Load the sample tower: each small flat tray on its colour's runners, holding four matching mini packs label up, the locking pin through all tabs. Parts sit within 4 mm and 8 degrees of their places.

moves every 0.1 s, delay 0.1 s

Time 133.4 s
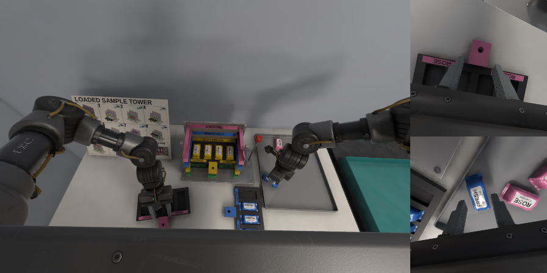C556 R572684316500600500567500574042e618574309 L455685277508587451401500485050e402587318 E501556

R500500500
hold
hold
R500506500
R500512501
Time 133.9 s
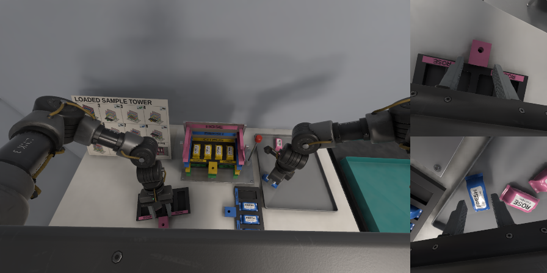C556 R572685316500600500566500576042e618574309 L455685277508587451401501485050e402587318 E501556

R500514500
R500512501500500501500
R499507500
R500502500500500500484
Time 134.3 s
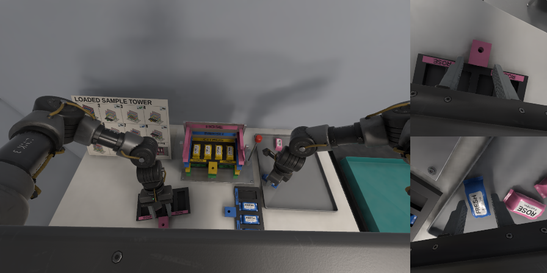C556 R572690316500600500566500575042e617577308 L455685277508587451401500485050e402587318 E501556

hold
hold
hold
hold
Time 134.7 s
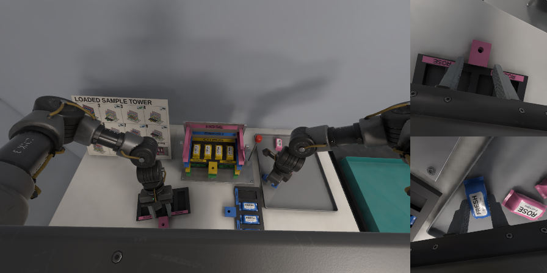C556 R572690316500600500566500576031e617578308 L455685277508587451401501485050e402587318 E501556

hold
R500498500500500500494
R500490500
R499481500500501500500
R498478498500506500500
